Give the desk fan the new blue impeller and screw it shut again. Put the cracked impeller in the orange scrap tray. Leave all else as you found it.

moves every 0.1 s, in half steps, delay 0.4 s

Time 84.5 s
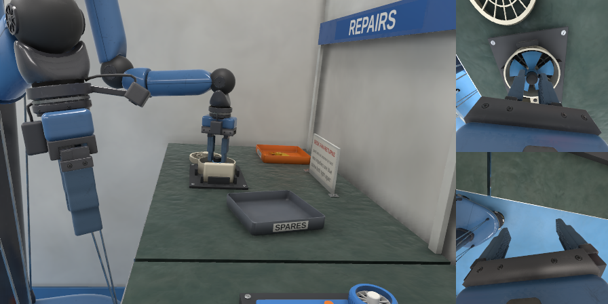C514 R459550355517598495545488412094e394512414 L497573517500600500599500488030e418513532

L500500500502390499500
L500498500500390500500
L500498500500390500500
L500500500500390500500
L498500501500390500500
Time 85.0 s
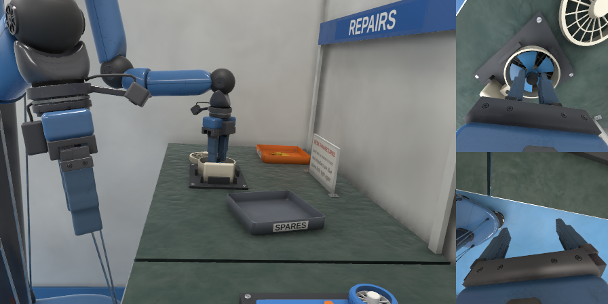C514 R459550355517598495545488412094e394512414 L497573517500600500560500580030e418513532

L498500501500390500500
L500500500502392499500
L500500500502392499500
L500498500499390498500
L500498500499390498500
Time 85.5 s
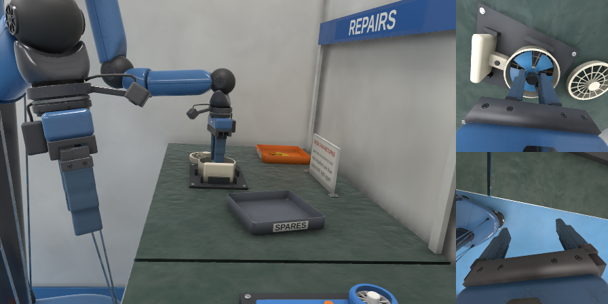C514 R459550355517598495545488412094e394512414 L497573517500600500461500592030e418513532

L500500500500390500500
L500500500500390500500
L500500500500390500500
L500500500502390499500
L500500500502392499500
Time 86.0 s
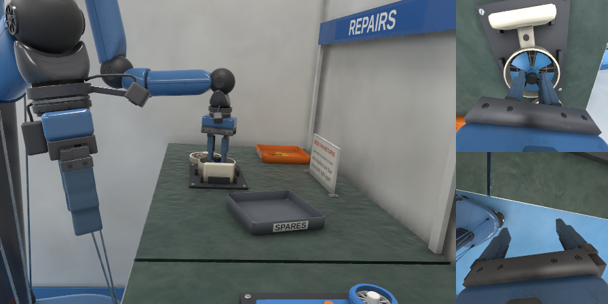C514 R459550355517598495545488412094e394512414 L497573517500600500401500513030e418513532

L498498501500398500500
L498498501500436500500
hold
hold
L500500500500500500470
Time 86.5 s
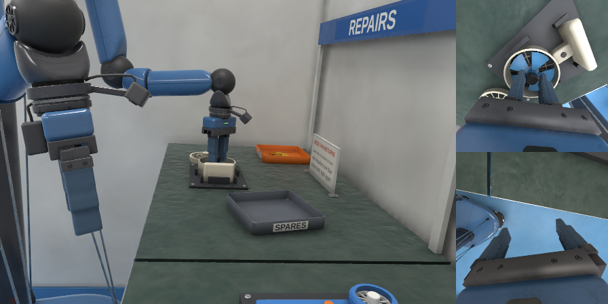C514 R459550355517598495545488412094e394512414 L497573517500600500438500421030e418513532

hold
hold
hold
hold
hold
hold
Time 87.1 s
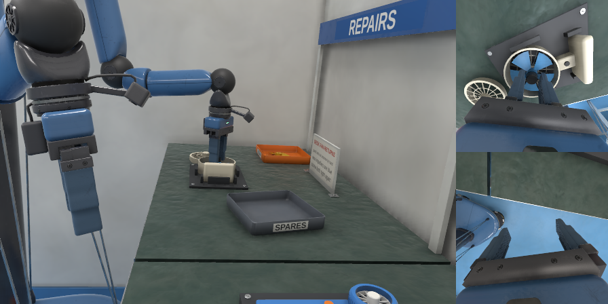C514 R459550355517598495545488412094e394512414 L497573517500600500454500411028e418513532

hold
L500500500500546500500
L500500500500592500500
L500500500500608500500
L500500500498610501500
L500500500498610501500
L499500498498610501500
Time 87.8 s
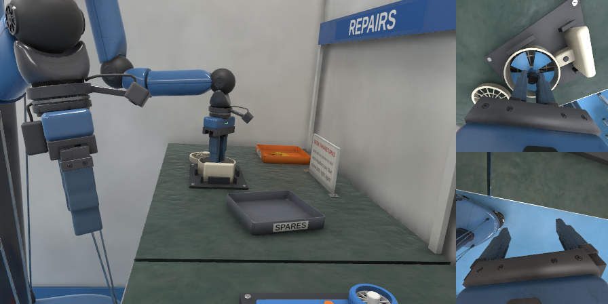C514 R459550355517598495545488412094e394512414 L497573517500600500434500425022e418513532

L499500498500608500500
L499500498500610500500
L500500500501610502500
L500500500501610502500
L500500500499610502500
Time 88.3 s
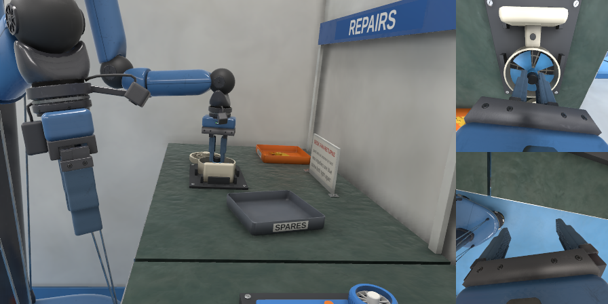C514 R459550355517598495545488412094e394512414 L497573517500600500402500519022e418513532

L500500500499608502500
L500500500500608500500
L500500500500610500500
L500500500500610500500
L498500501500610500500
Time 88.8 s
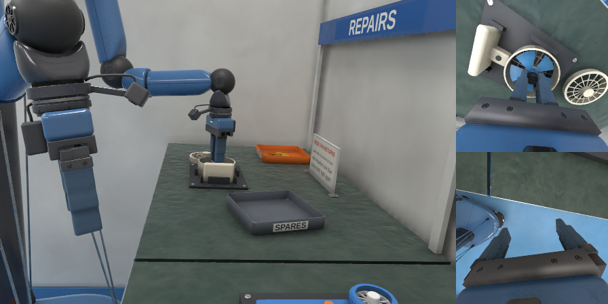C514 R459550355517598495545488411094e394512414 L497573517500600500467500594022e418513532

L498500501500610500500
L500500500500610500500
L500500500501610502500
L500500500501610502500
L500500500498610501500
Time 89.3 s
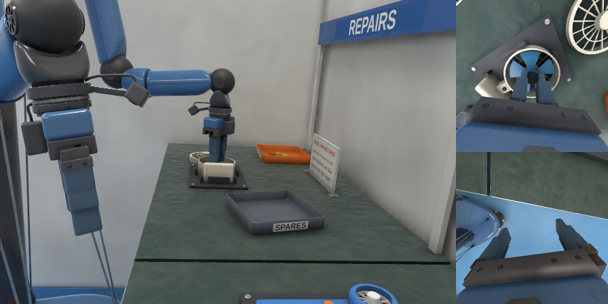C514 R459550355517598495545488411094e394512414 L497573517500600500565500576022e418513532

L500500500498608501500
L500500500501610502500
L500500500501602502510
L500500500500564500509
hold
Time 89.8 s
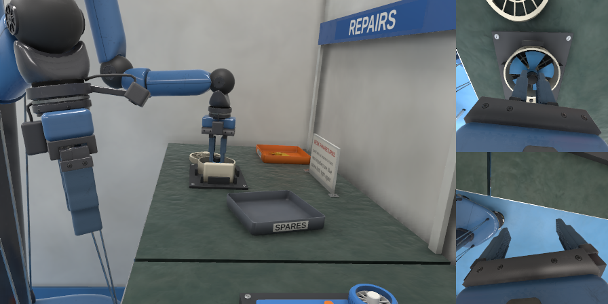C514 R459550355517598495545488412094e394512414 L497573517500600500598500482022e418513532

hold
hold
hold
hold
hold
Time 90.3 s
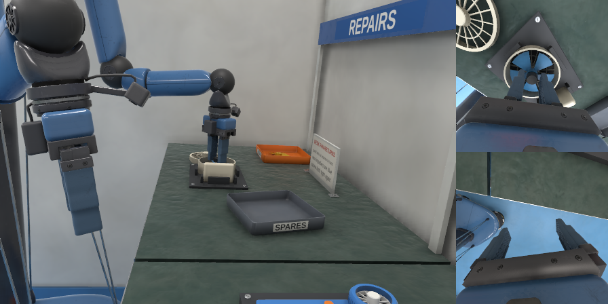C514 R459550355517598495545488411094e394512414 L497573517500600500572500430031e418513532

L500498500500454500500
L500498500500408500500
L500500500500392500500
L498500501500390500500
L498500501500390500500
L500500500500392500500
L500500500500392500500
L500500500500390500500
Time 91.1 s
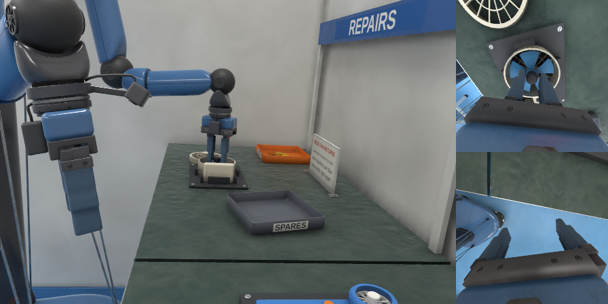C514 R459550355517598495545488412094e394512414 L497573517500600500598500478031e418513532

L500500500500390500500
L500498500500392500500
L500498500502390499500
L500500500502390499500
L500500500500390500500
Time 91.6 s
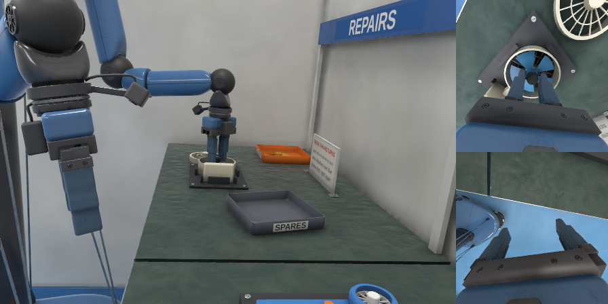C514 R459550355517598495545488412094e394512414 L497573517500600500568500573031e418513532

L498500501500392500500
L498500501500392500500
L500500500500390500500
L500498500499390498500
L500498500501390498500
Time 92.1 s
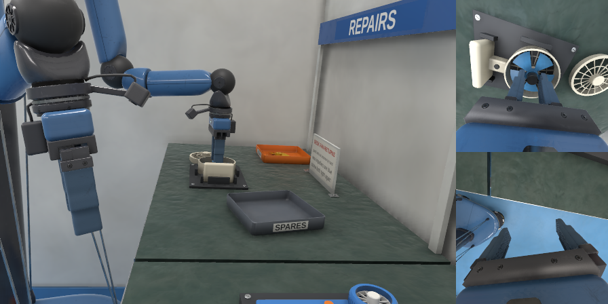C514 R459550355517598495545488412094e394512414 L497573517500600500471500596031e418513532

L500500500500390500500
L500500500500392500500
L500500500500392500500
L500500500500390500500
L500500500500390500500
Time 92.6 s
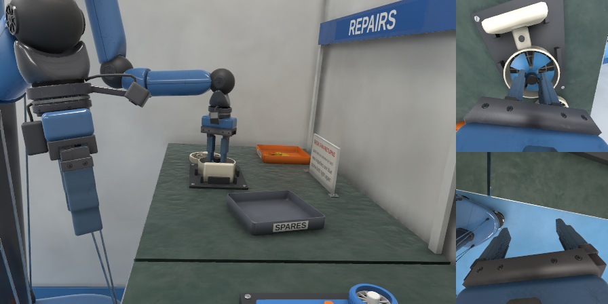C514 R459550355517598495545488412094e394512414 L497573517500600500403500523031e418513532

L498498501502398499500
L498498501502436499500
L500500500
hold
L500500500500500500470
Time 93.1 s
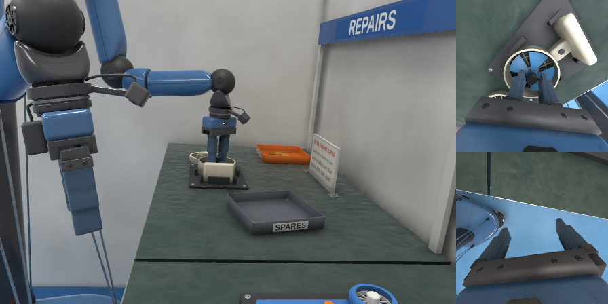C514 R459550355517598495545488412094e394512414 L497573517500600500431500427031e418513532

hold
hold
hold
hold
hold
hold
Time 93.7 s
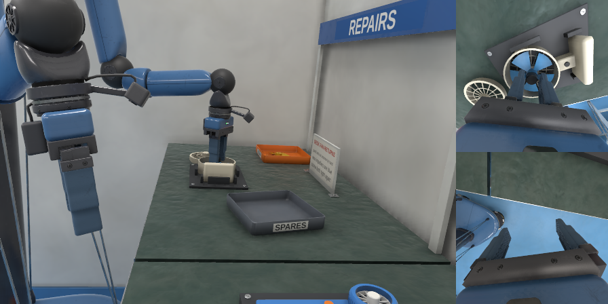C514 R459550355517598495545488412094e394512414 L497573517500600500455500411031e418513532

hold
L500498500500546500500
L500498500498594501500
L500500500498608501500
L500500500498608501500
L500498500500610500500
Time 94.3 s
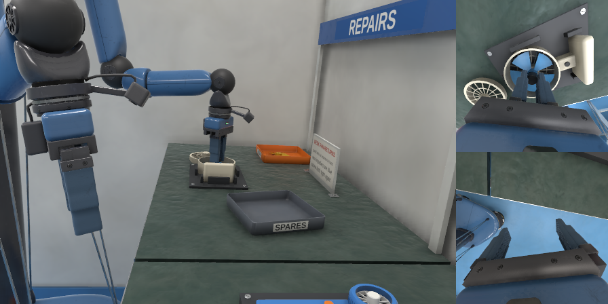C514 R459550355517598495545488412094e394512414 L497573517500600500450500413021e418513532

L500498500500610500500
L500500500499610502500
L500500500499610502500
L498500501500610500500
L498500501500608500500
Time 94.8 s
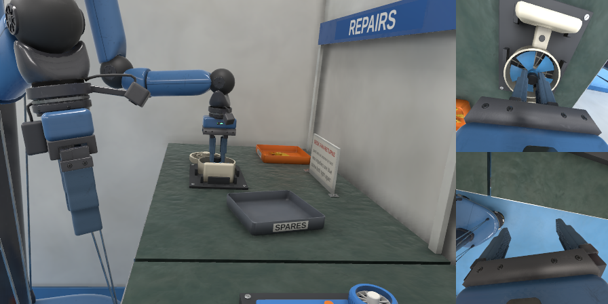C514 R459550355517598495545488412094e394512414 L497573517500600500400500498021e418513532

L500498500501608502500
L500498500501610502500
L500500500500610500500
L500500500500610500500
L500498500501610502500
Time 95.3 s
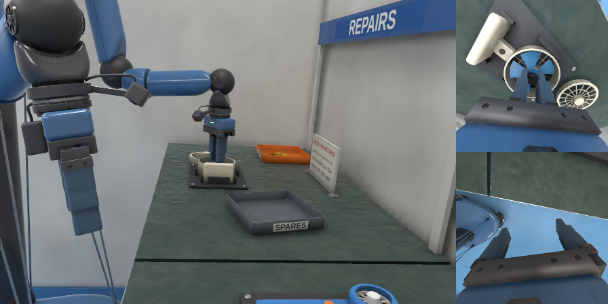C514 R459550355517598495545488412094e394512414 L497573517500600500448500585021e418513532

L500498500501610502500
L498500501500610500500
L498500501498610501500
L500500500501610502500
L500498500500610500500
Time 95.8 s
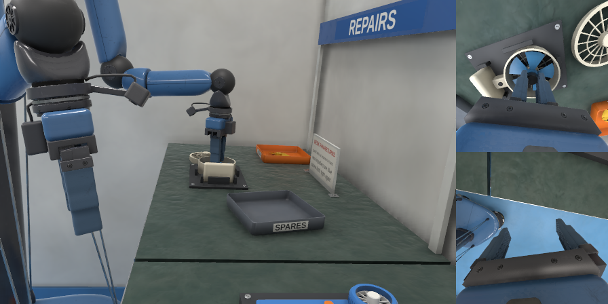C514 R459550355517598495545488412094e394512414 L497573517500600500548500588021e418513532

L499498498498610501500
L500500500498610501500
L500500500500610500500
L498498501500600500510
L498498501500562500509
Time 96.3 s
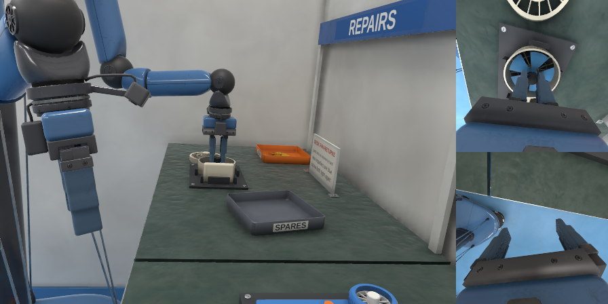C514 R459550355517598495545488412094e394512414 L497573517500600500600500503021e418513532

L500498500500522500500
hold
hold
hold
hold
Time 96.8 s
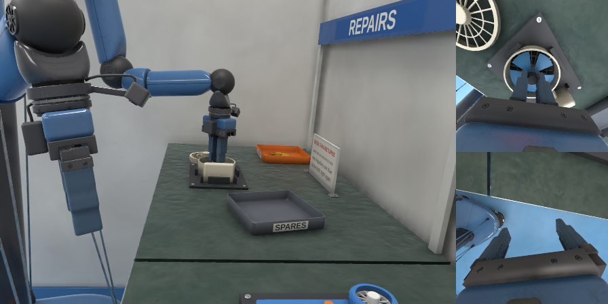C514 R459550355517598495545488411094e394512414 L497573517500600500572500430021e418513532

hold
L500500500500454500500
L500500500500408500500
L500500500500392500500
L500500500500390500500
L500500500500390500500
L500500500500390500500
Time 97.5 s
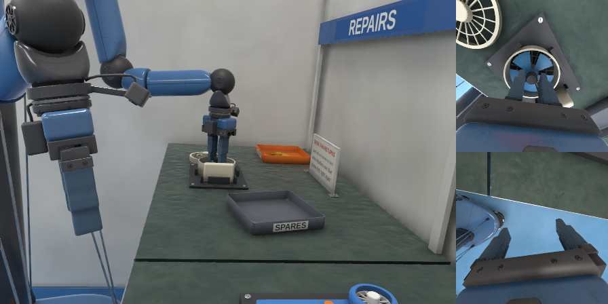C514 R459550355517598495545488412094e394512414 L497573517500600500581500441030e418513532

L498500501502392499500
L498500501502392499500
L500498500500390500500
L500498500500390500500
L500500500500392500500
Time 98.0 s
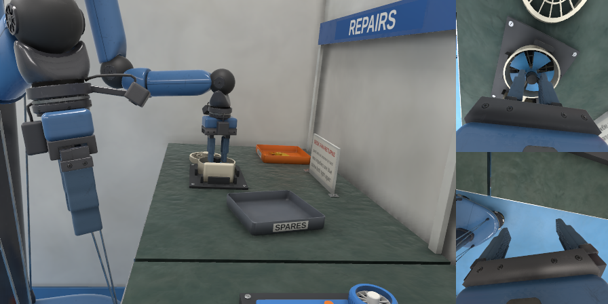C514 R459550355517598495545488412094e394512414 L497573517500600500592500540030e418513532

L500500500500390500500
L500500500500390500500
L500500500500390500500
L500498500500390500500
L498498501500392500500
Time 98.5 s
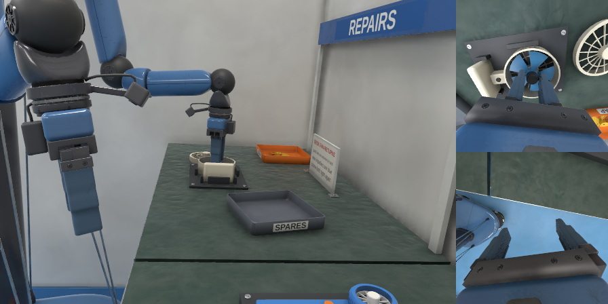C514 R459550355517598495545488412094e394512414 L497573517500600500513500599030e418513532

L498500501502390499500
L500500500502390499500
L500500500499390498500
L500500500499392498500
L500500500500392500500
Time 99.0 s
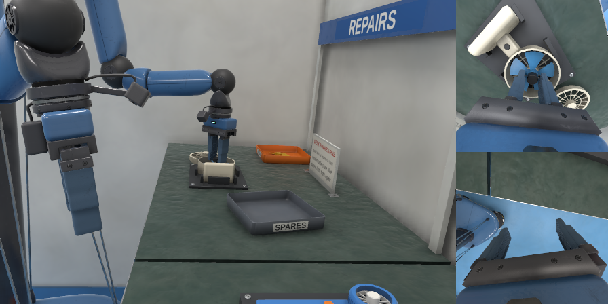C514 R459550355517598495545488412094e394512414 L497573517500600500420500561030e418513532

L500498500500390500500
L500498500502390499500
L500500500502398499500
L500500500500438500500
L498500501500478500500
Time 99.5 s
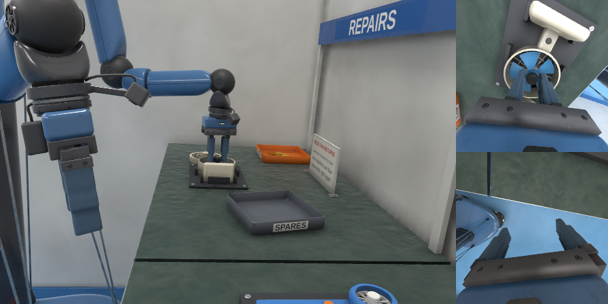C514 R459550355517598495545488412094e394512414 L497573517500600500408500462030e418513532

hold
L500500500500500500470
hold
hold
hold
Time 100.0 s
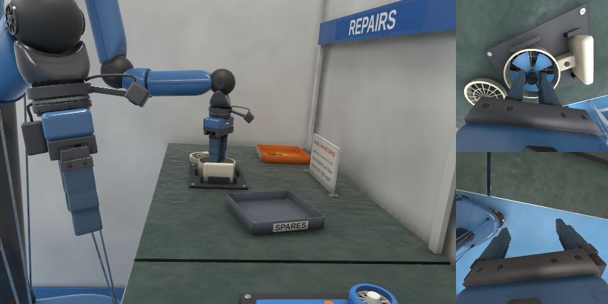C514 R459550355517598495545488412094e394512414 L497573517500600500454500411030e418513532

hold
hold
hold
hold
L500498500500546500500
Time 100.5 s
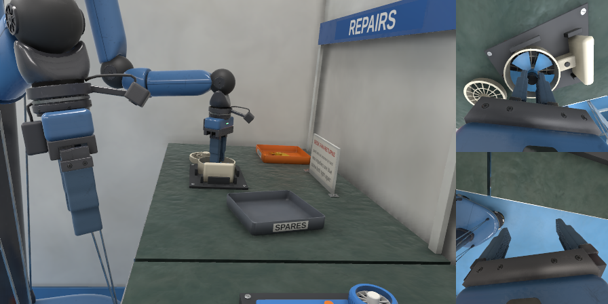C514 R459550355517598495545488412094e394512414 L497573517500600500454500411021e418513532

L500500500500592500500
L500500500498608501500
L498498501498608501500
L498500501500610500500
L500500500500610500500
L500500500501608502500
L500498500501608502500
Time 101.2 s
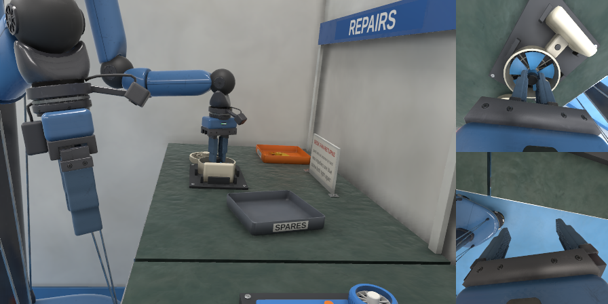C514 R459550355517598495545488412094e394512414 L497573517500600500410500457021e418513532

L500500500499608502500
L500500500498608501500
L500500500500610500500
L500498500500610500500
L500498500500608500500
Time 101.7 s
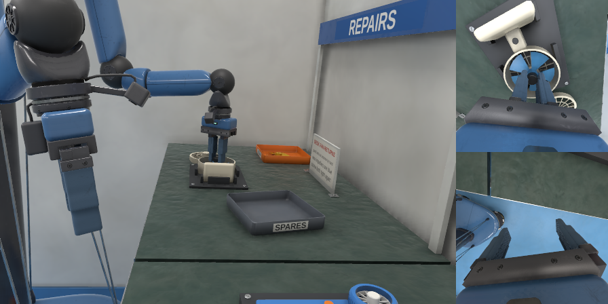C514 R459550355517598495545488412094e394512414 L497573517500600500417500556021e418513532

L500500500500608500500
L500500500500608500500
L500498500500608500500
L499498498501610502500
L499500498501610502500
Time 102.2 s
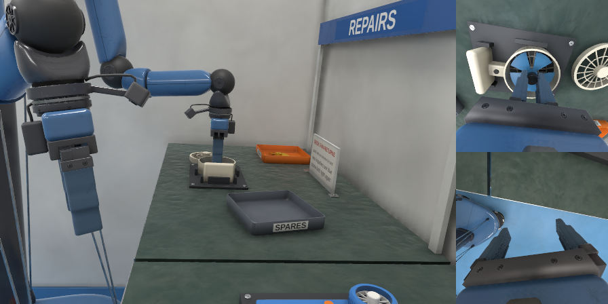C514 R459550355517598495545488412094e394512414 L497573517500600500506500600021e418513532

L500500500498608501500
L500498500498608501500
L500498500500608500500
L500500500500610500500
L499500498498610501500
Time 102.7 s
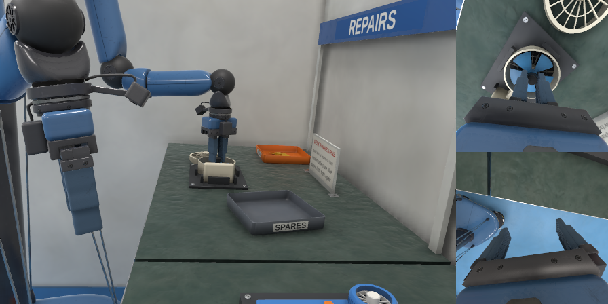C514 R459550355517598495545488412094e395512414 L497573517500600500589500546021e418513532

L498498499501608502500
L498500501500610500500
L498500501500604500500
L500500500500564500500
L500500500501524502500
